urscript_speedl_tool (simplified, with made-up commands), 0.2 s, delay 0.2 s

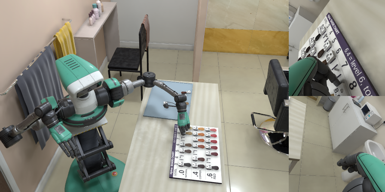R -381 1020 937, 1 100 0, 78 -1 -63, 96, tips 15 -12 123, 21 106 124, 4 106 125, -13 107 122, -28 104 102. L 226 1323 1336, 22 98 -2, 10 0 99, 15, tips 15 -24 125, 15 -65 126, 7 -44 65, -10 -42 58, -21 -41 53. Base. Camera 2191, -1 61 79, 100 2 0

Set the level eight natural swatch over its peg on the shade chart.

right: speedl(in_tool([0.000, 0.000, 0.000, 0.00, 0.00, 0.00]), a=5)
right: rq_move(0)
right: set_thumb([0.000, 0.000, 0.000])
right: set_index([0.000, 0.000, 0.000])
right: set_middle([0.000, 0.000, 0.000])
right: set_ring([0.000, 0.000, 0.000])
right: set_little([0.000, 0.000, 0.000])
left: speedl(in_tool([-0.013, 0.004, -0.061, 0.00, 0.00, 0.00]), a=5)
left: rq_move(169)
left: set_thumb([0.000, 0.006, 0.000])
left: set_index([0.000, -0.025, -0.003])
left: set_middle([-0.003, 0.002, 0.015])
left: set_ring([0.000, 0.009, 0.013])
left: set_little([0.000, 0.010, 0.018])
set_base([0.000, 0.000, 0.00])
